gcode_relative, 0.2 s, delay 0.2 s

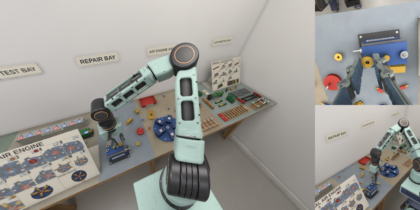R 325 199 138, 0 0 -100, -14 99 0, 23. Base. Camera -5 104 714, 65 -27 -71, -38 -92 0

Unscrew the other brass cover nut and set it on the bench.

G91 G1 X0.0 Y0.0 Z0.0 A0.3 B-0.2 C21.6 S15.1
